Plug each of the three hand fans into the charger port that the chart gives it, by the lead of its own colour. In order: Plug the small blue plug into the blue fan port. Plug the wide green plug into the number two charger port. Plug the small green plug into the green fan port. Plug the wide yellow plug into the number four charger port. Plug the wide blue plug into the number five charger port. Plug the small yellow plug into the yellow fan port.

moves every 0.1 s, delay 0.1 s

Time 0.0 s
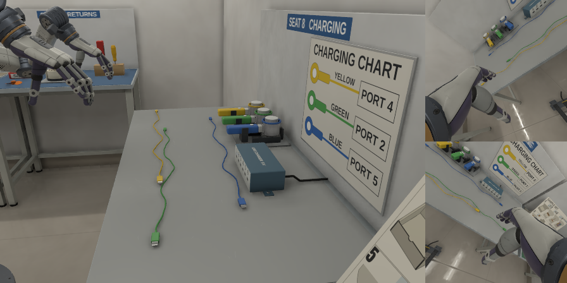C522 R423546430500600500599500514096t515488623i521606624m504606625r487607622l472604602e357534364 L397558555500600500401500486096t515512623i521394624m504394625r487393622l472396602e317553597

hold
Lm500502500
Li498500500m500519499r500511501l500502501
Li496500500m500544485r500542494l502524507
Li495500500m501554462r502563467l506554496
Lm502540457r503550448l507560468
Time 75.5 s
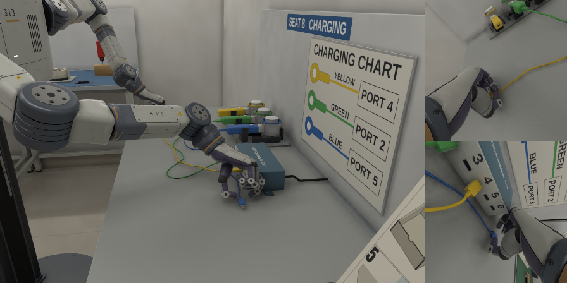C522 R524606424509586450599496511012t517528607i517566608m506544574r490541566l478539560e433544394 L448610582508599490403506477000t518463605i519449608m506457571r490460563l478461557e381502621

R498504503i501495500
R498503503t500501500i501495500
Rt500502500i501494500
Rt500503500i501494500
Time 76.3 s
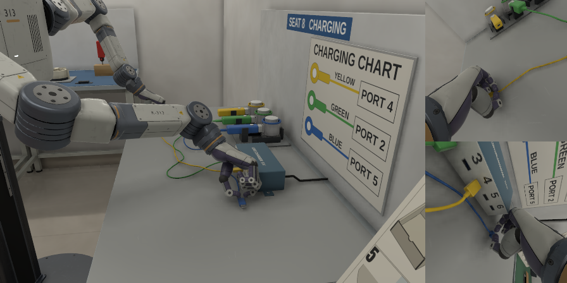C522 R524606424508586449599497510000t517535607i519555609m506544574r490541566l478539560e434544394 L448610582508599490403506477000t518463605i519449608m506457571r490460563l478461557e381502621

R499503503t500503500
Rt500504499
Rt500505499
Rt500501499i500498499
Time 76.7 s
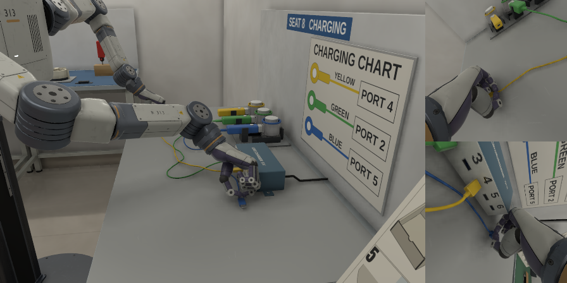C522 R524606424508586449599497511000t517539607i519552608m506544574r490541566l478539560e434544394 L448610582508599490403506477000t518463605i519449608m506457571r490460563l478461557e381502621

Rt501504497i501494496m500500498r500500498l501501498
Rt501501499i501496498m500500497r500500497l501500497
R501500501500500500500m500500497l501500497
Rm500500497r500500497l500500497
R500501501t500502499m500500497
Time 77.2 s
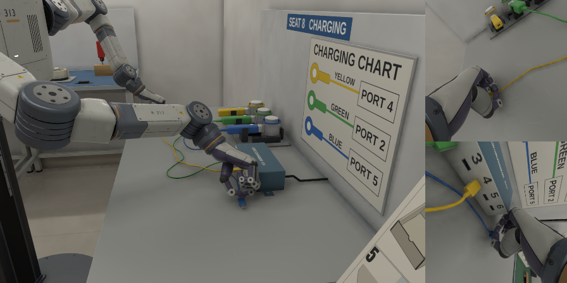C522 R524606424508586450599497510000t518540606i519551608m506544572r490541563l479539557e433544394 L448610582508599490403506477000t518463605i519449608m506457571r490460563l478461557e381502621

Rl500501499
R500500500500500500500m500500498r499501499l500501499
Rm500500499
hold
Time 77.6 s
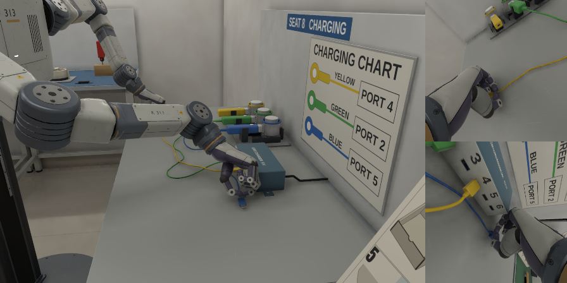C522 R524606424508586450599497510000t518540606i519551608m506544569r490541561l479540555e433544394 L448610582508599490403506477000t518463605i519449608m506457571r490460563l478461557e381502621

Rt500501499i500498499
R501500501
Rt500500499i500500499m500500501l501500501
Rt500494501i499508500m500500502r500500502l500500502
Rt500489501i498514500m500500505r500498504
Rt500488500i498515500m500500505r500499504l500500502
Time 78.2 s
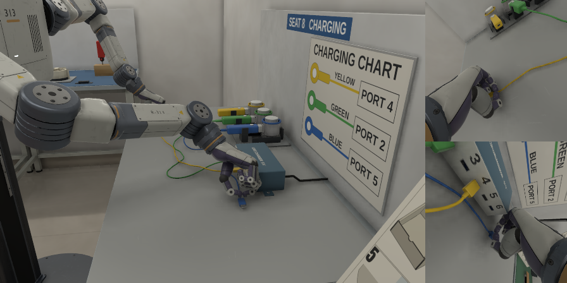C522 R524605424508586450599497510000t517536606i519555607m507544570r490541562l478540556e433544394 L448610582508599490403506477000t518463605i519449608m506457571r490460563l478461557e381502621

Ri499511500m500499503r500499503l500500502
Rt500497500i499507500m500500502
Ri500501500
Ri500498500l501499501
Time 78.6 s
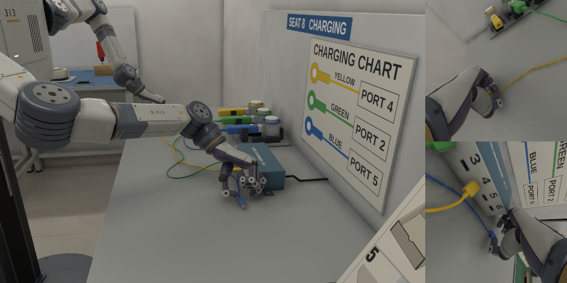C522 R524605424508586450599497510015t517527606i517570608m507543574r490540566l478540558e433544394 L448610582508599490403506477000t518463605i519449608m506457571r490460563l478461557e381502621

R500499501499500500500
R498496503498499501500
R498490504498498501500
R499483503
